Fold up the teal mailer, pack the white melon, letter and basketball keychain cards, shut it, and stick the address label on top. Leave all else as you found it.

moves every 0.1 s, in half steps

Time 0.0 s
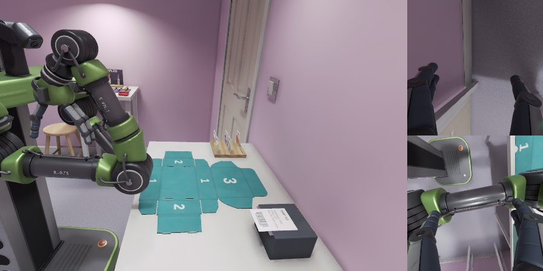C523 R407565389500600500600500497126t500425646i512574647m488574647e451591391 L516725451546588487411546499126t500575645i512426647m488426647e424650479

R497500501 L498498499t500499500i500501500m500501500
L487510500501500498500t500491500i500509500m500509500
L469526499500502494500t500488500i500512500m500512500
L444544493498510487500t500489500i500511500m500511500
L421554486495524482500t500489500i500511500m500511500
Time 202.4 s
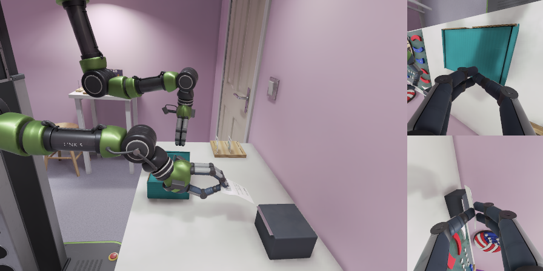C523 R512587378598520508520402502000t500493644i512505646m488507646e376546362 L481591445495585447498553585000t500504643i512496646m488495646e399545471

R406492600499502502500
R406496600
R408500601501502503500
R408504601
R407508603501502503500
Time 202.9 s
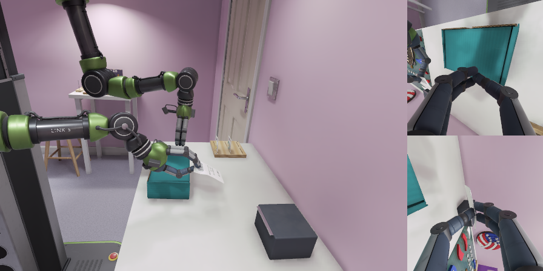C523 R494587398597522507522402502000t500493644i512505646m488507646e370544352 L481591445495585447498553585000t500504643i512496646m488495646e399545471

R407510603
R407512603499502502500
R408516601
R408518601501502504500
R419516590
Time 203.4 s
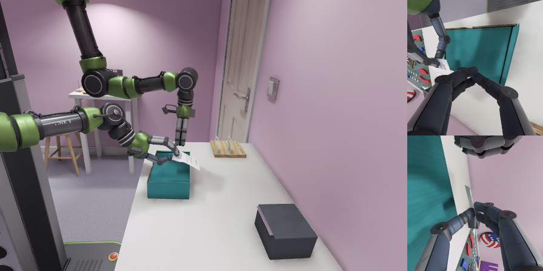C523 R477590419597523505523403502000t500493644i512505646m488507646e378545346 L481591445495585447498553585000t500504643i512496646m488495646e399545471

R445510562 Lt500501500
R469506532
hold
hold
hold
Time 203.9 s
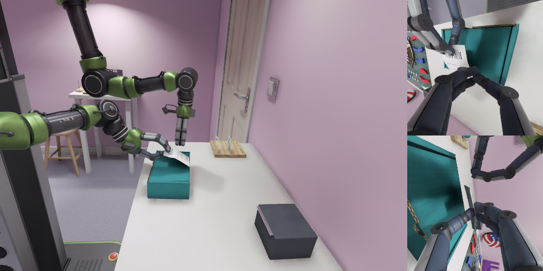C523 R470591427597524505524403501000t500493644i512505646m488507646e383545348 L481591445495585447498553585000t500504643i512496646m488495646e399545471

hold
R496512501
R492526500499500502500
R488530498498500514500
R484526497498500527500
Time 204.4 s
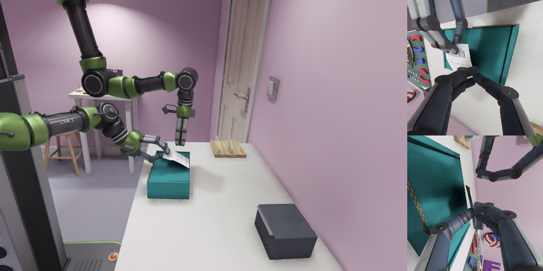C523 R469594427596526505526403501000t500493644i512505646m488507646e383545348 L481591445495585447498553585000t500504643i512496646m488495646e399545471

R484520499497500535500
R485518500498500539500 L499502497
R489516501498500539500 L504514489499496497500
R493512502498500539500 L508526480499494497500
R496512501497500537500 L508526482
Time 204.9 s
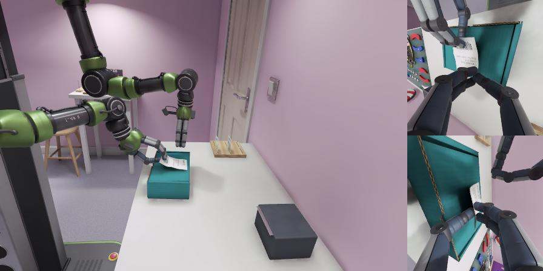C523 R467598427588547504547412502000t500493644i512505646m488507646e383546351 L481592444496585447497553585000t500504643i512496646m488495646e399545471

R496510501497500535500 L504516487
R496508499499498525500
R497502501500498515500t500507497i500493497m500493497
R498500499
hold
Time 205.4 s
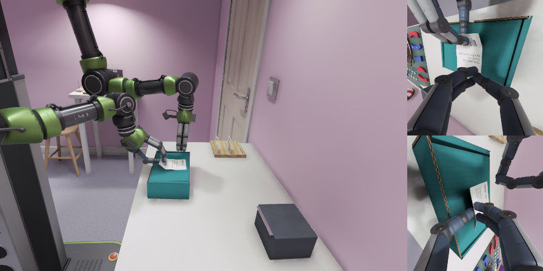C523 R466600427578563505562422503000t500493645i512505646m488507646e384546354 L482595442497585447496553585000t500504643i512496646m488495646e400545471

hold
hold
Lt500500501i500500501
Li500501500
R499500497 Li500501500
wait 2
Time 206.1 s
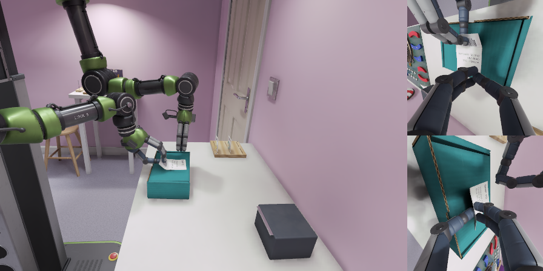C523 R466601427578563505563422504000t500493645i512505646m488507646e384546354 L482595442497585447496553585000t500504644i512496646m488495646e400545471

L503508476
L507520452
L509528432
L510532428
L507534445
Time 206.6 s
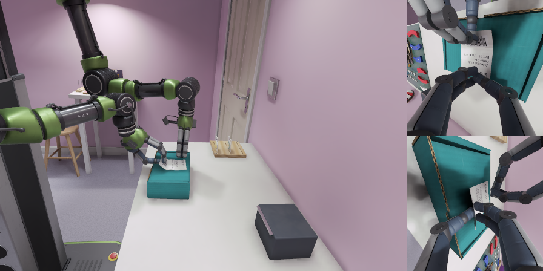C523 R466601426578563505563422504000t500493645i512505646m488507646e384546354 L484598433497585447496553585000t500504644i512496646m488495646e402544468

L503536470500500500500
L499538489
L497538497
L496530499t500497498i500504498m500504498
Lt500493496i500510495m500509496
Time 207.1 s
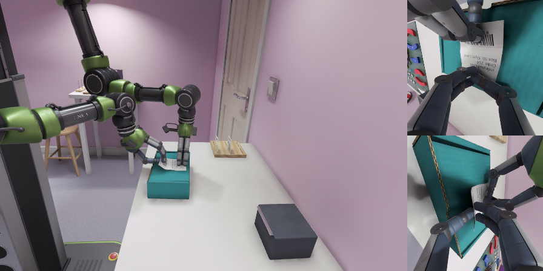C523 R466600426578563505563422504000t500492645i512505646m488506645e384546354 L484603429497584446496553584000t500500642i512495647m488493646e404544467

Lt500497499i500507497m500506498
Lt500501502i500505499m500503500
hold
Lt500501501
Lt500501501
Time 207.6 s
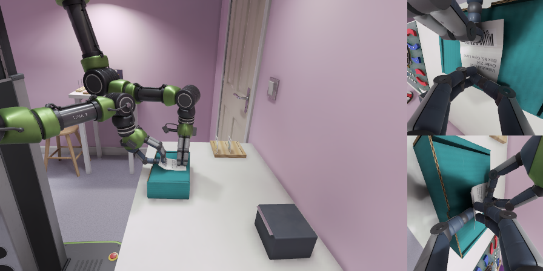C523 R466601426578563505563422503000t500492645i512505646m488506645e384546354 L484604429498584446497554584000t500499642i512495646m488493645e404544467

Lt500500501i500506498
Rt500505498i500494498m500496498
R502496501t500502499i500498499m500498499
R502494501t500499500i500501500m500501500
R502492501t500498500i500502500m500502500
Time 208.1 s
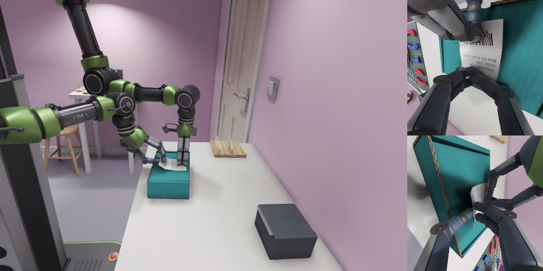C523 R466600426578563505563422504000t500491645i512506646m488506646e384546355 L484604430498584446497554584000t500499642i512494646m488492645e404544467

R504490501t500497500i500504500m500504500
R504490499t500496500i500505500m500505500
R504490499t500488500i500511500m500510501
R503490499t500487500i500510500m500509501
R502490501t500489500m500507501
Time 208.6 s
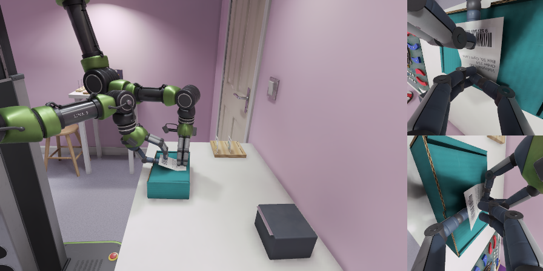C523 R467598427578563505562422503018t500480646i512515646m488515646e384546355 L484604430498584446497554584000t500499642i512494646m488492645e404544467

R496492499t500493499m500504500
R492496500m500502500
R488498498t500498499
R486500498t500500499i500501500
R484500497499500502500t500501499
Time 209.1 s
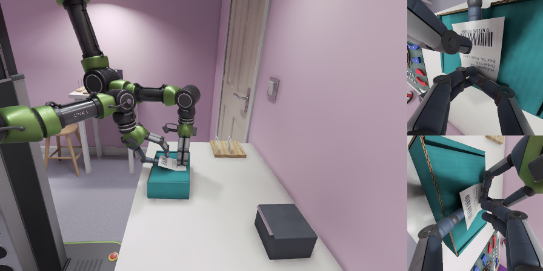C523 R467598427578562505562422503027t500475645i512518646m488519646e384546355 L484604430497584446497554584000t500499642i512494646m488492645e404544467

R482500498t500502500 L497522497
R482498498t500503500
R482498498
R482498497t500502499
R480498498
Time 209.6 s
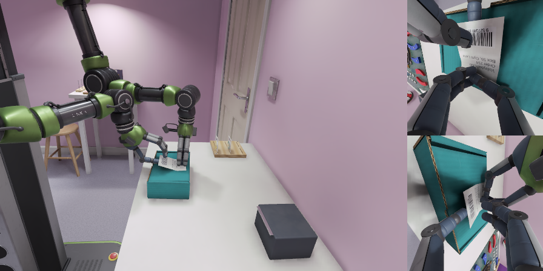C523 R465598427578562504562422504024t500478646i512519646m488519646e384546354 L484604430497584446497554584000t500498642i512494646m488492645e404544467

R474496496t500501499
R468494496t500501500
R456494494
R441494494
R449494495
